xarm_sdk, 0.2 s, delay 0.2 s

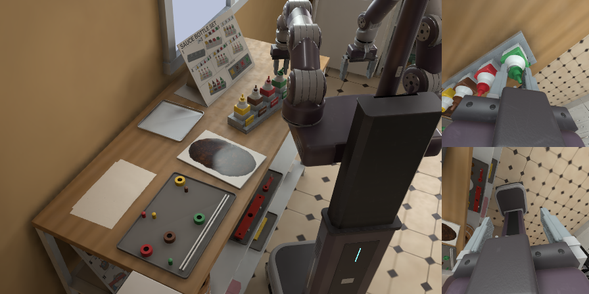R 335 -101 261, 0 0 -100, 0 -100 0, 94. L 581 123 138, -1 0 -100, -1 -100 0, 31. Base. Camera -969 576 1165, 73 -9 -68, -12 -99 0
right.set_servo_cartesian([335.5, -100.9, 261.5, 179.9, 0.1, 0.0])
right.set_gripper_position(850)
left.set_servo_cartesian([581.2, 122.9, 137.9, 180.0, 0.5, -0.7])
left.set_gripper_position(285)
base.move(0.0, 0.0, 0.0)

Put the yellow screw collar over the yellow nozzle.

right.set_servo_cartesian([335.3, -100.8, 261.6, 179.9, 0.1, 0.0])
left.set_servo_cartesian([580.4, 123.2, 145.8, 180.1, 0.5, -0.6])
base.move(0.1, 0.1, 0.0)
